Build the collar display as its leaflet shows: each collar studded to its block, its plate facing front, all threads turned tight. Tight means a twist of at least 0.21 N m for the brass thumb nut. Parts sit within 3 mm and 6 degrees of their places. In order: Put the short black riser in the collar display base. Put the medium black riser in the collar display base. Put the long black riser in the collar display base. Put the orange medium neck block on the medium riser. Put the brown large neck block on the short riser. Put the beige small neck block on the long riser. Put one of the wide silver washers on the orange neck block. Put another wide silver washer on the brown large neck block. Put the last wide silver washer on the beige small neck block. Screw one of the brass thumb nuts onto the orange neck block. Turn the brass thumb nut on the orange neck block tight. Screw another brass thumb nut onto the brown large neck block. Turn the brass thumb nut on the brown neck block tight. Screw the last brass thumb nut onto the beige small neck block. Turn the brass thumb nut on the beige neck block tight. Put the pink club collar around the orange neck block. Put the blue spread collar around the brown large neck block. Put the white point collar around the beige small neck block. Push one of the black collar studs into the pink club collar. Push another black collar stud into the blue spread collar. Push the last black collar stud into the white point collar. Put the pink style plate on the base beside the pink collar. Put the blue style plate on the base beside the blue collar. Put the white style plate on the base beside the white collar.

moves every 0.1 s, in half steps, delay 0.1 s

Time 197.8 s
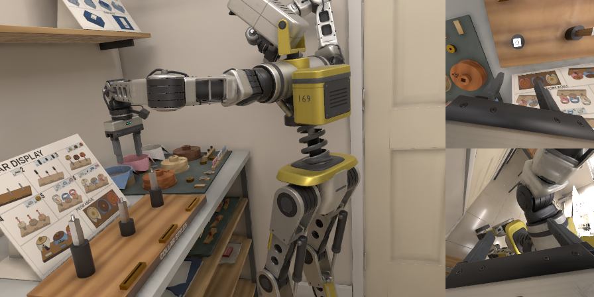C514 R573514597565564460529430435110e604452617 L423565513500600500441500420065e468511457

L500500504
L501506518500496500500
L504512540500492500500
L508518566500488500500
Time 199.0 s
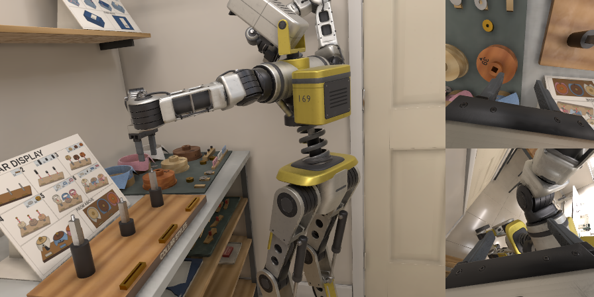C514 R573514597565564460529430435110e604452617 L428576553500600500463500407065e449527485

L509530580502486500500e484522569
L505536548502490500500
L503536518
L500524502
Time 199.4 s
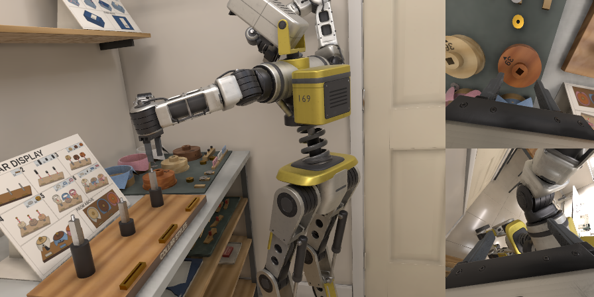C514 R573514598565564460529430435110e604452617 L430583570501600500473500404065e445532499

hold
L500500498
hold
hold
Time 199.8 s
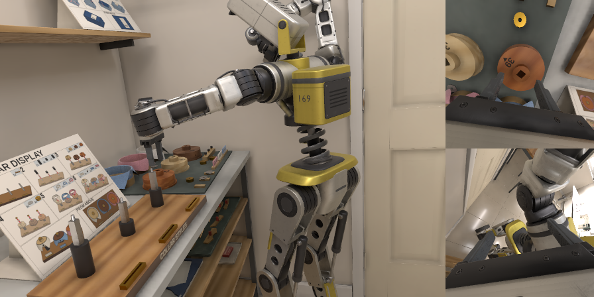C514 R573514597565564460529430435110e604452617 L430586570501600500473500404065e445533499

hold
L500514498
L502530496
L502538496
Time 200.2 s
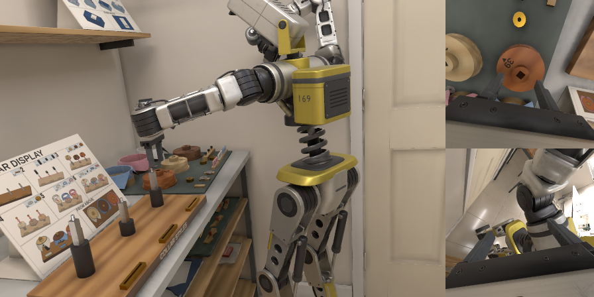C514 R573514597565564460529430435110e604452617 L430588569501600500473500404065e445533499

L500538498500500502500
L500534500
L500528500
L500516500
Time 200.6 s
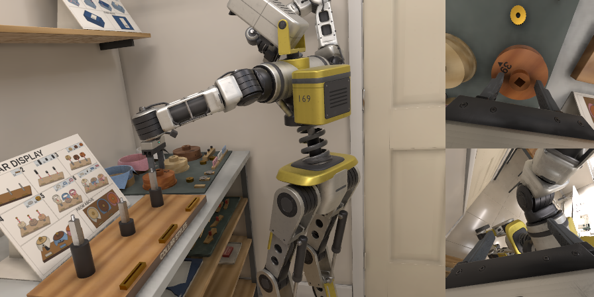C514 R573514597565564460529430435110e604452617 L430596569500600500473500404065e446536499

hold
hold
L500498500500500500460
L500500500500500500460
L500500500500500500460
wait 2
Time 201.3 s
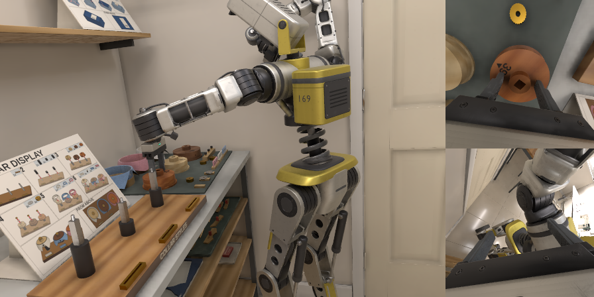C514 R573514597565564460529430435110e604452617 L430597569500600500473500404065e446537499

hold
L500500500500500500460
L500500500500500500490
L500496500500500500490
L500478498500502500490
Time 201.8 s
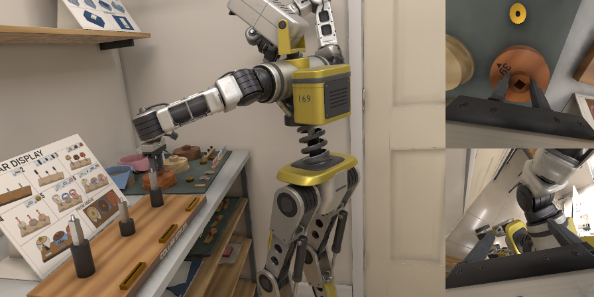C514 R573514597565564460529430435110e604452617 L430597569500600500473500404042e446537499

L500456492500504500500
L504440470500516500500
L509432447500528500500
L510432433500534500500
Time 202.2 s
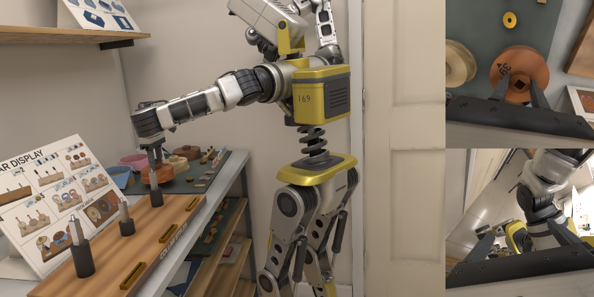C514 R573514598565564460529430435110e604452617 L430587564500600500465500406042e446533496

L512434431500534500500
L512434431500534500500
L512436431498536498500
L512436431498536498500
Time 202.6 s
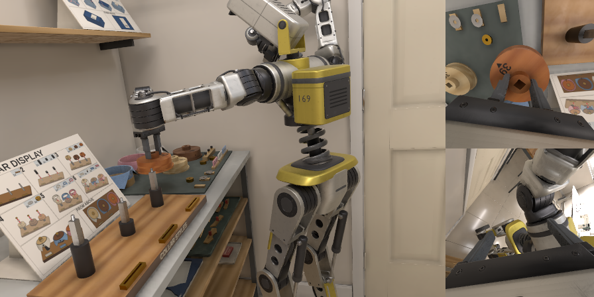C514 R573514597565564460529430435110e604452617 L433573549500600500442500419042e450525481

L512436431500536500500
L512442431500536500500
L512448431500536500500
L510458431500536500500
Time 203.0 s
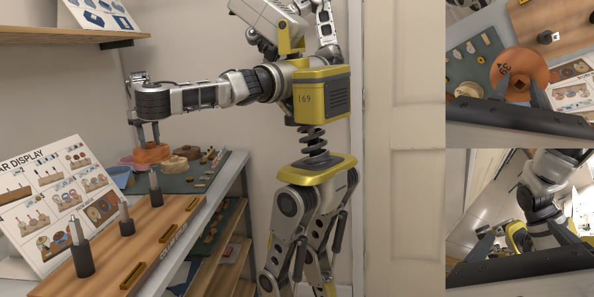C514 R573514597565564460529430435110e604452617 L435560534500600500422500438042e458517468

L510468431500534500500e549480451
L512478433500534500500
L512486431498536500500
L512492431498536500500
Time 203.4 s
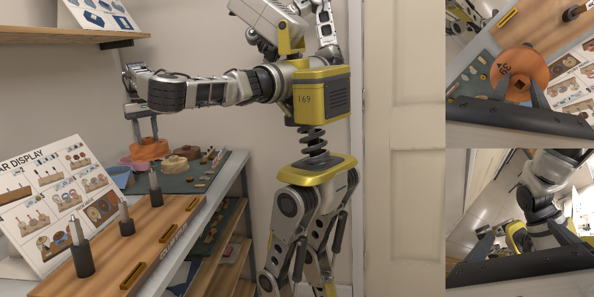C514 R573514597565564460529430435110e604452617 L438554519500600500408500461042e469512457

L510498437500534500500
L506514460500522500500
L503530482
L502524496498502500500
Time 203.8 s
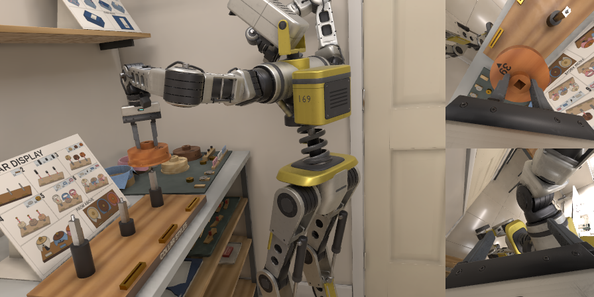C514 R573514597565564460529430435110e604452617 L439556508500600500402500480042e480508449

hold
L500498500
hold
L500500500
L500512500
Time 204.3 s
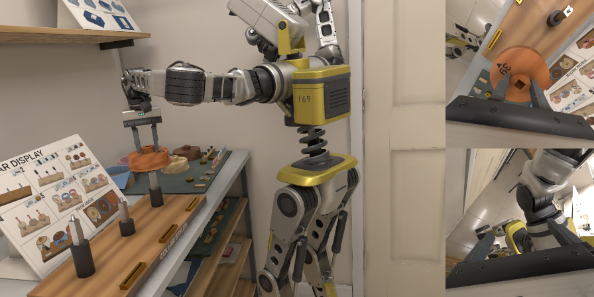C514 R573514597565564460529430435110e604452617 L439558507500600500402500481042e481508449

L502526498502502498500
L502532498
L500536498500500500500
L500550500
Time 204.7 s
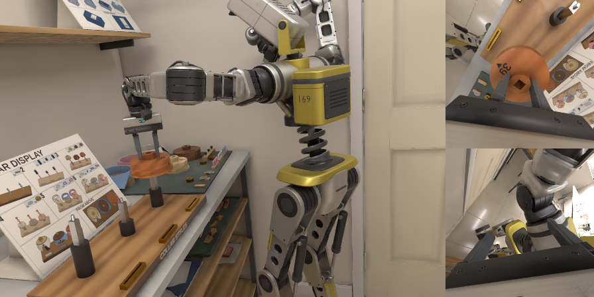C514 R573514597565564460529430435110e604452617 L439564507501600501402501482042e482508449

L500562500e494506502
L500556500
L500540502
L502522500
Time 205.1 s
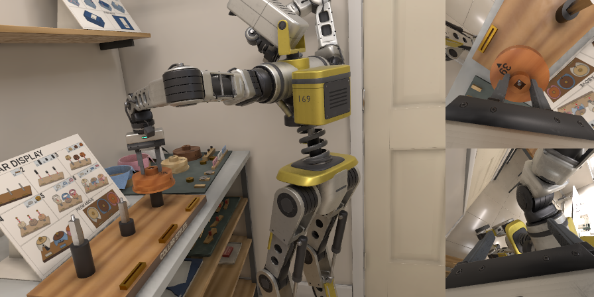C514 R573514597565564460529430435110e604452617 L439576507501600500402501481042e480508449

L502506500500500500515
L500500500
hold
L500500500
hold
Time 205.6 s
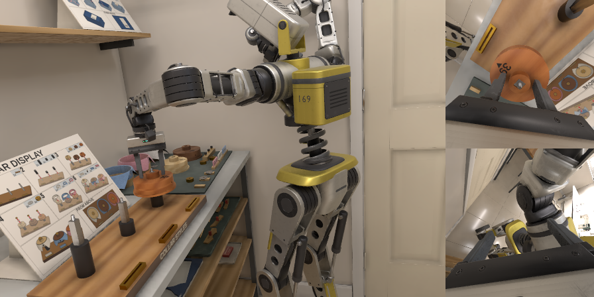C514 R573514597565564460529430435110e604452617 L439578507500600500402500481057e480508449

hold
L500478500
L500456504
L501446524502502500500
L501448548504502500500
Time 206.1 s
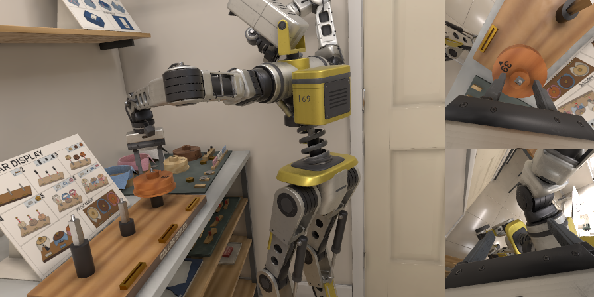C514 R573514597565564460529430435110e604452617 L440573508500600500402501481057e480508449

L503472578506504500500
L504498598506506500500
L504512606508506502500
L504512608508506502500
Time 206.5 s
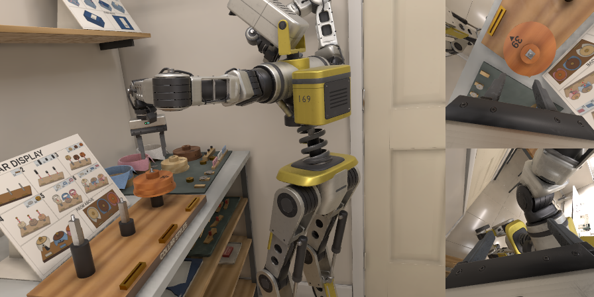C514 R573514597565564460529430435110e604452617 L440567523501600504401501485057e470511456

L504510608508506502500
L504510606510506499508
L506512606510506499500
L506512606508506502500e451528583
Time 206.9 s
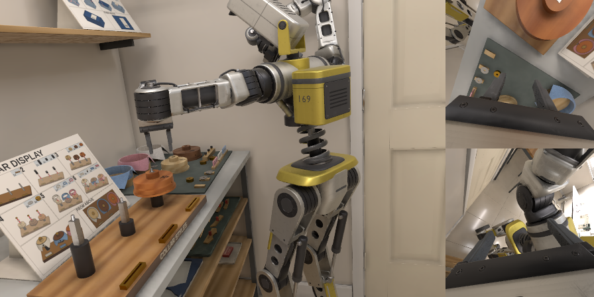C514 R573514597565564460529430435110e604452617 L442569547501599510401502489065e456519471

L504510608508506502500
L504508608510506501500
L506512606510506501500
L504510606508506502500
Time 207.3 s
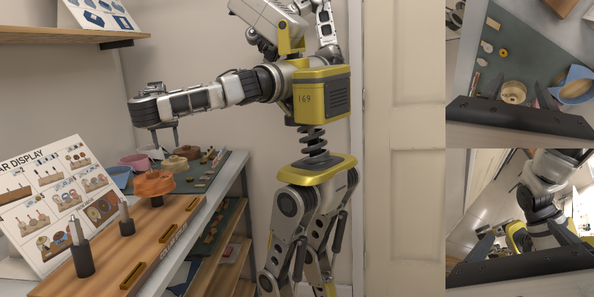C514 R573514597565565460529430435110e604452617 L443572571501599516400502494065e446525490

L504510606508504500500
L506510606510504499500
L504510606510506501500
L504510606508506502500
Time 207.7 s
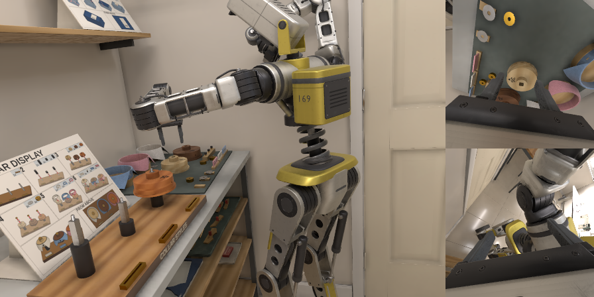C514 R573514597565564460529430435110e604452617 L445574594502597522400502498065e443530510

L504510608508506502500
L504510608510506501500e515502587
L504510606510506501500
L502508604510506501500
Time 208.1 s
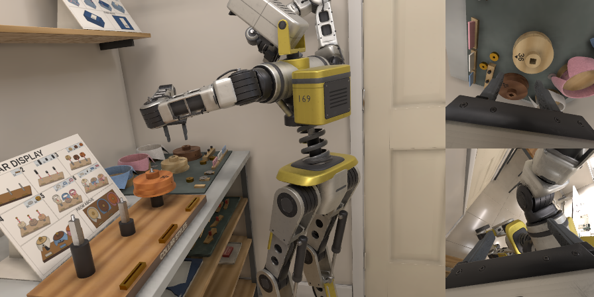C514 R573514597565564460529430435110e604452617 L446577618503596528400502503065e446533531

L502510606510506501500
L504510606510506501500
L504512602508506502500
L501516592508504502500
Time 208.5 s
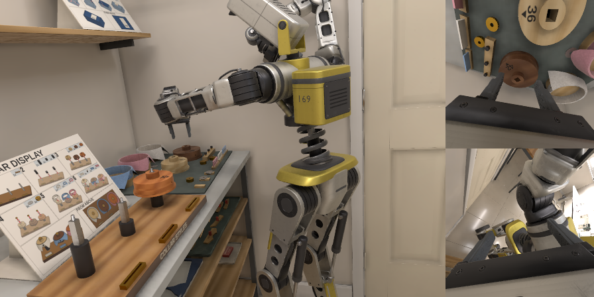C514 R573514597565564460529430435110e604452617 L447579641504594534400502508065e455533551

L499526558506502502500
L497534522
L496524502502500502500
L498510500
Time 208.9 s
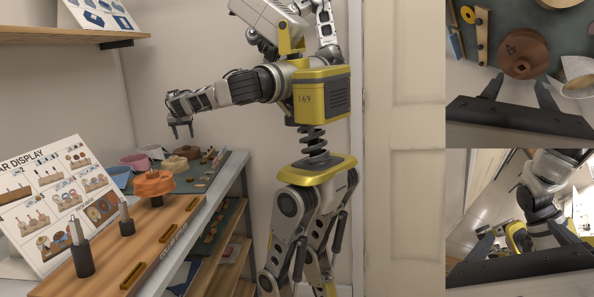C514 R573514597565564460529430435110e604452617 L448584654504593537400501510065e465533565

hold
L500500500
L500502500
L498514500
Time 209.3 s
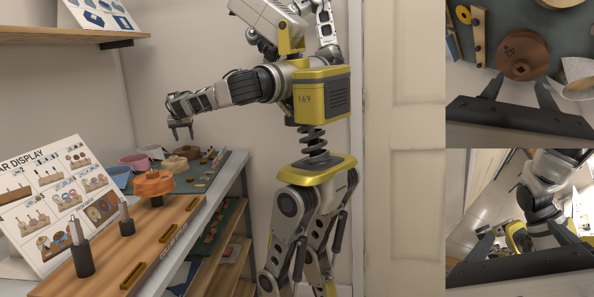C514 R573514597565564460529430435110e604452617 L448586654504593537400500510065e465534564

L500526500
L500534500
L500538502
L500534502
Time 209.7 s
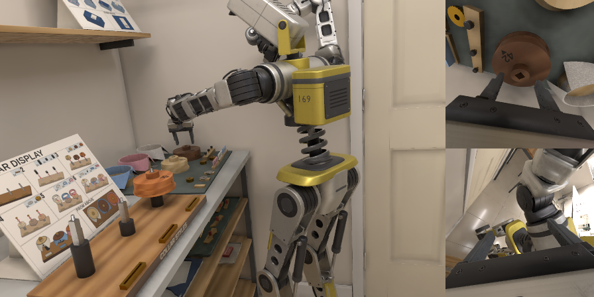C514 R573514597565564460529430435110e604452617 L448592655504593537400500510065e466536565

L500526500
L500516500
hold
hold
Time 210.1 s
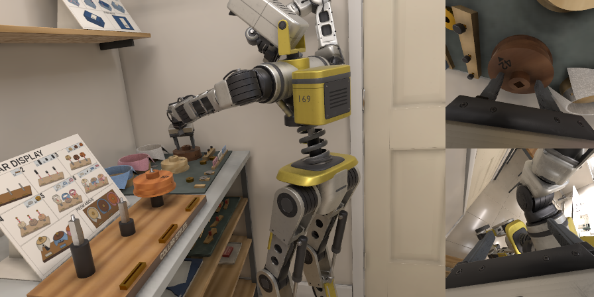C514 R573514597565564460529430435110e604452617 L448597655504593537400500510065e468538566

L500498498500500500460
L500500498500500500460
L500500500500500500460
L500500500500500500490
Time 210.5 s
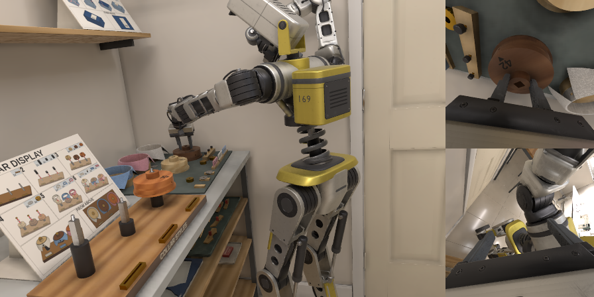C514 R573514597565564460529430435110e604452617 L448596655504593537400500510041e468538566

L500498500500500500490
L500480498500500500490
L498456492
L492434468502498500500e449476453
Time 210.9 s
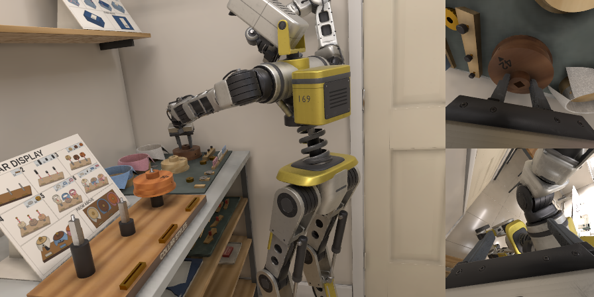C514 R573514598565564460529430435110e604452617 L448594654504593537400500510041e467538565

L489424441500494500500
L487426421500494500500
L487434415500494498500
L485446409500492498500
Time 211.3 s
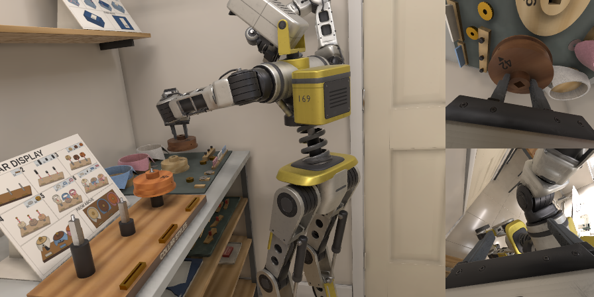C514 R573514597565564459529430435110e604452617 L445579641502593537400499506041e455533551

L484456405500492498500
L482468399500492500500
L482476395500492500500
L482480395500492498500
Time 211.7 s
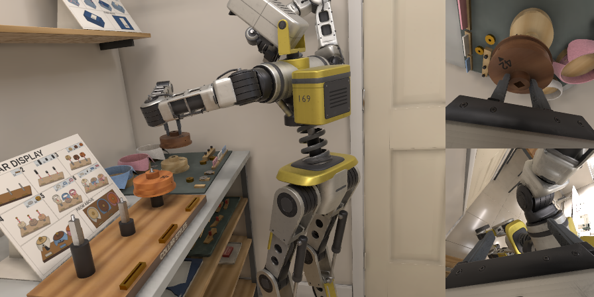C514 R573514597565564459529430435110e604452617 L441570619499593538400499500041e446532531

L482480395500492498500
L482478395500492500500e498478396
L482480395500490500500
L482478395500490500500
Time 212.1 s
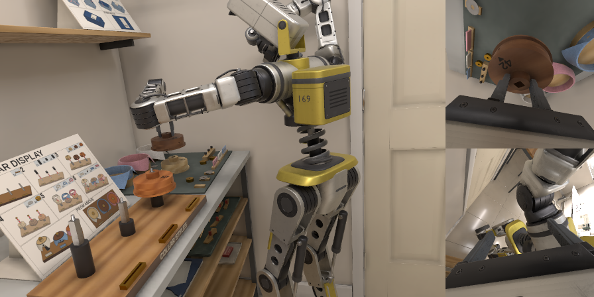C514 R573514597565564459529430435110e604452617 L437566596497593538400500493041e443529508

L482480395500492498500
L482480395500492500500
L482480395500492500500
L482478395500492500500
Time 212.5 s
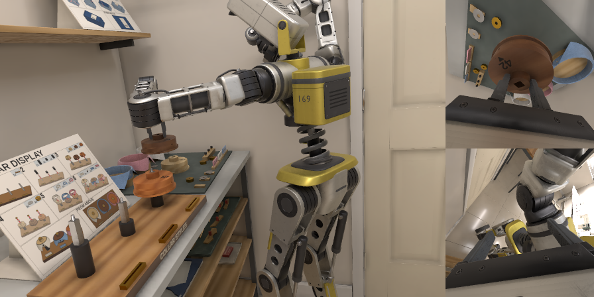C514 R573514597565564459529430435110e604452617 L433562573495593537401500487041e448524486

L482478395500492500500
L482480395500492500500
L482480397500490500500
L482480397500490500500
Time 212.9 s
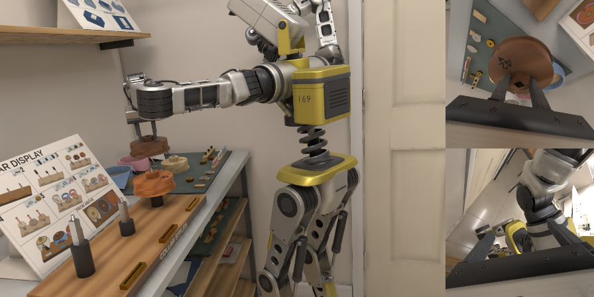C514 R573514597565564459529430435110e604452617 L429558550493593537402500480041e459516466

L482480395500492500500
L484482395500492500500e567480450
L488486395500492500500e568486456
L496492394498490500500e570488460
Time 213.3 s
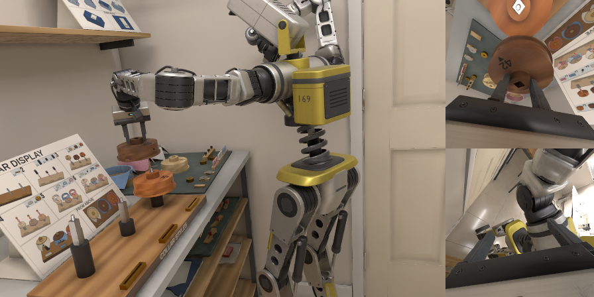C514 R573514597565564460529430435110e604452617 L425554527490592537403500474041e474510453

L502496394498490500500
L506498393500492500500
L508500393500492500500
L508500393500490500500
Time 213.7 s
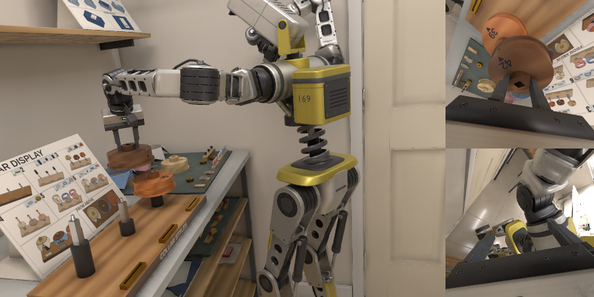C514 R573514597565564460529430435110e604452617 L425554504488593536405500468041e490508445

L508502393500490500500
L508506393500492500500
L506510393498492500500
L506514399498492500500
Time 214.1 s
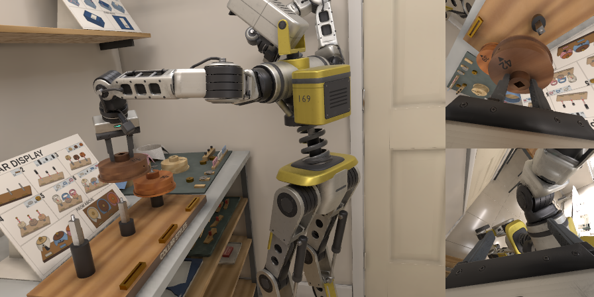C514 R573514597565564460529430435110e604452617 L427555480486592535408500461041e503508441

L507518409500492500500
L505528444
L501534478
L500522496
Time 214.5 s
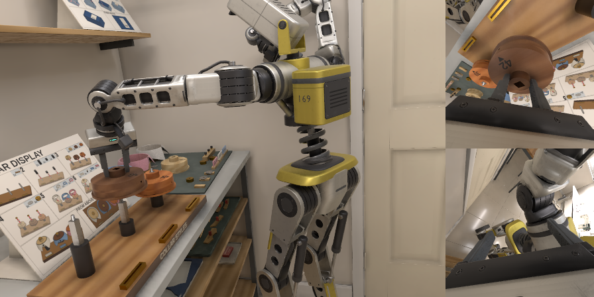C514 R573514597565564460529430435110e604452617 L427560464484592535410500457041e508510440

hold
hold
hold
L500512502500498500500
L500526502
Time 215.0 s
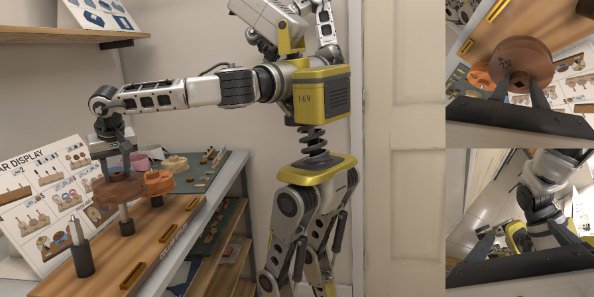C514 R573514597565564460529430435110e604452617 L427562464484593534410500457041e508511439

L500532502
L500536502
L500550502
L502564500
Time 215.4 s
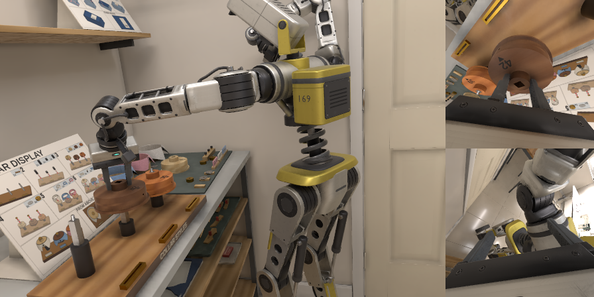C514 R573514597565564460529430435110e604452617 L427569464483592534410500456042e508513439

L500556500
L502540502500500500500
L502520502
L502508502500500500515
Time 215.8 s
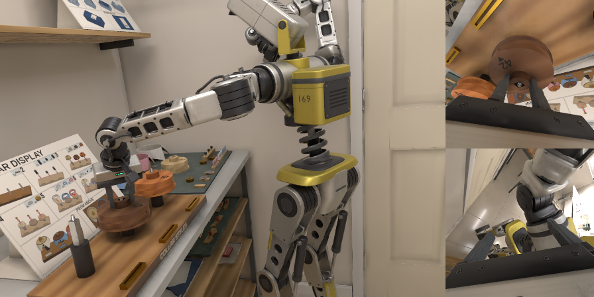C514 R573514597565564460529430435110e604452617 L427581464483593534410500456041e507517439

hold
hold
hold
hold
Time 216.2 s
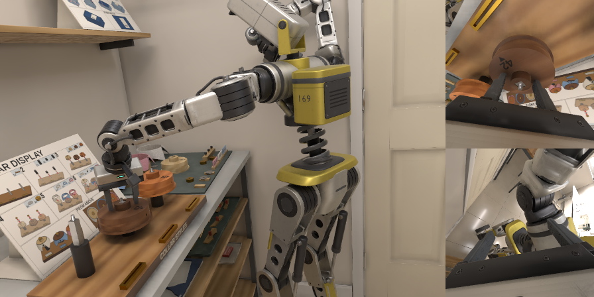C514 R573514597565564460529430435110e604452617 L427583464483593534410500456056e507517439

hold
L500476500
L500452504
L502440526498500498500e504484500
L503438556496498498508e494478502
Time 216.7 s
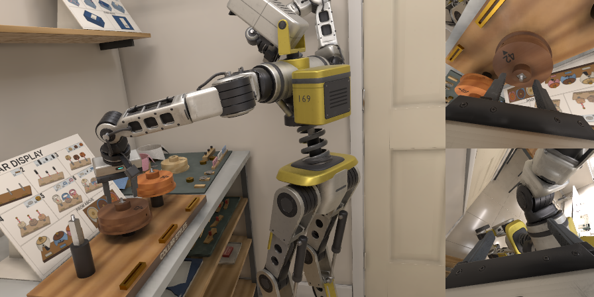C514 R573514597565564460529430435110e604452617 L428576465483593534410500456056e508515439

L503452582496498496500
L506468598494498496500
L506474604494498496500
L506480606494496496500
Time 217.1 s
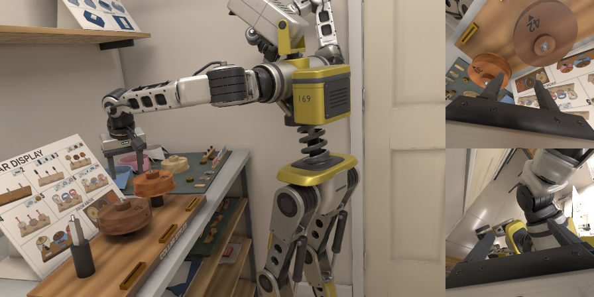C514 R573514597565564460529430435110e604452617 L429566484485595529411499455064e505510440

L506488608494496496500
L506496608494498494500
L506504606494498494500
L506512606494496496500
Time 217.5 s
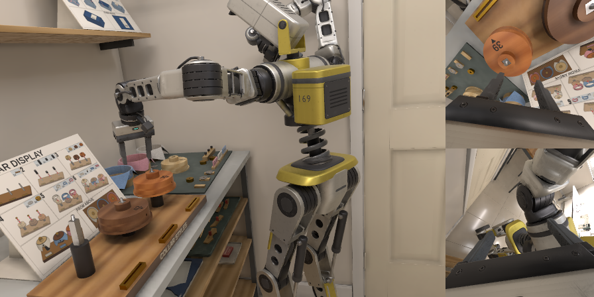C514 R573514597565564460529430435110e604452617 L430564508488596523412500453064e492506444

L508516608496496496500e412524543
L508516608496496496500
L506516606494496496500
L506518606494496496500
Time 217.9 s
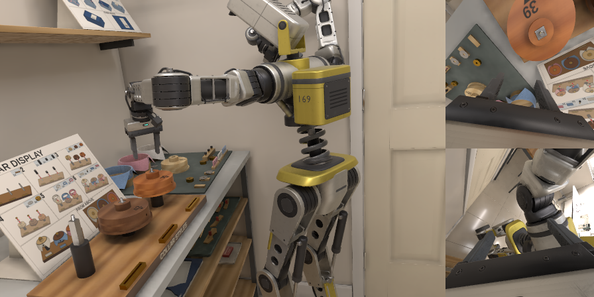C514 R573514597565564460529430435110e604452617 L432567531490598518413500450064e472510454

L506518606494498496500
L506518606494498496500
L506516606494496496500
L508516608494496496500e446536613
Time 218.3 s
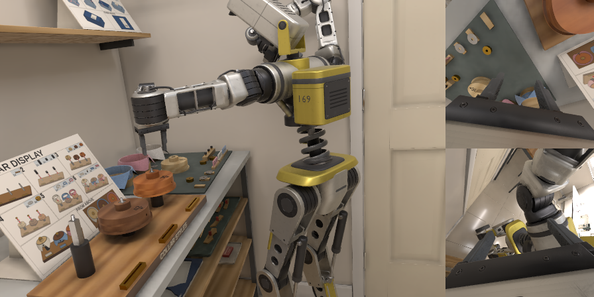C514 R573514597565565460529430435110e604452617 L434571555493599513414500448064e454521474

L508516608494498496500e459530615
L506516606494498496500
L508518606494498496500
L508518608494498496500
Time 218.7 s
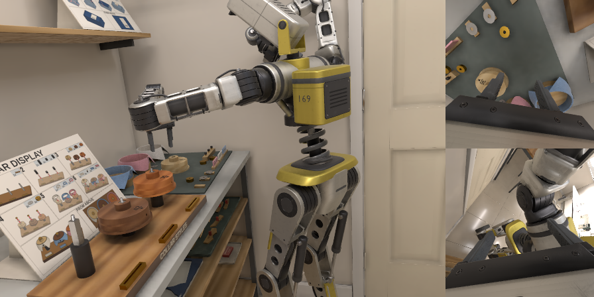C514 R573514597565565460529430435110e604452617 L436575578496600507416501446064e444529500

L508516608494496496500
L508518606494496496500
L506518602496498496500
L505522592496498496500
